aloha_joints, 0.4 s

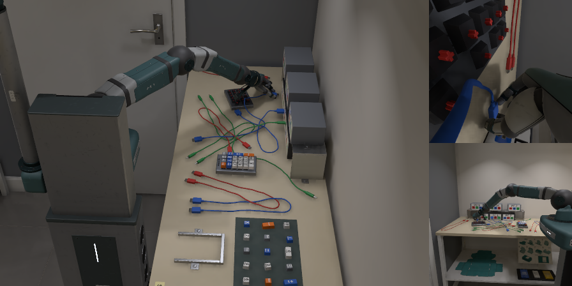R joints 41 76 50 -4 -62, 667 -564 13, 4 -74 -67, 100 6 0, 18, tips 15 24 125, 15 70 126, 7 44 74. Torso joints 665. Base. Camera -1252 -421 1184, 80 4 -60, 5 -100 0
[0.721, 1.328, 0.876, -0.066, -1.074, 0.18, 0.015, 0.024, 0.125, 0.015, 0.070, 0.126, 0.007, 0.044, 0.074, 0.665, 0.000, 0.000, 0.000]

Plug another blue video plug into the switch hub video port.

[0.722, 1.330, 0.872, -0.065, -1.074, 0.10, 0.015, 0.029, 0.125, 0.015, 0.063, 0.126, 0.007, 0.044, 0.074, 0.665, 0.000, 0.000, 0.001]
